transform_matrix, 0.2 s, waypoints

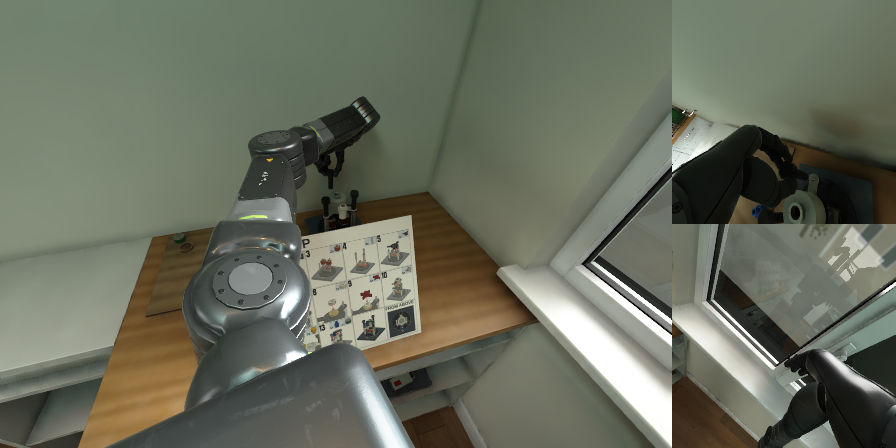R 443 -210 1308, 0 0 -100, 100 0 0, 96, tips 15 -12 123, 21 106 124, 4 106 125, -13 107 122, -28 104 102. L 330 774 1051, 0 -1 -100, 63 -78 1, 18, tips 16 -29 124, 24 -63 125, 6 -62 125, -10 -43 56, -22 -42 51. Base. Head 65 41. Camera 28 79 1484, 32 69 -65, 91 -42 0
right matrix: 0.000 1.000 -0.001 0.443 1.000 0.000 -0.002 -0.210 -0.002 -0.001 -1.000 1.308; gripper: 0.096; thumb: 0.015 -0.012 0.123; index: 0.021 0.106 0.124; middle: 0.004 0.106 0.125; ring: -0.013 0.107 0.122; little: -0.028 0.104 0.102
left matrix: 0.778 0.628 -0.002 0.330 0.628 -0.778 -0.008 0.774 -0.006 0.005 -1.000 1.051; gripper: 0.018; thumb: 0.016 -0.029 0.124; index: 0.024 -0.063 0.125; middle: 0.006 -0.062 0.125; ring: -0.010 -0.043 0.056; little: -0.022 -0.042 0.051
base: 0.000 0.000 0.000
head: 1.136 0.712

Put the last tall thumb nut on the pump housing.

right matrix: 0.000 1.000 0.000 0.443 1.000 0.000 -0.002 -0.211 -0.002 0.000 -1.000 1.308
left matrix: 0.769 0.639 -0.002 0.331 0.639 -0.769 0.001 0.776 -0.001 -0.002 -1.000 1.030; gripper: 0.004; thumb: 0.017 -0.041 0.121; index: 0.023 -0.057 0.123; middle: 0.006 -0.057 0.123; little: -0.021 -0.041 0.051
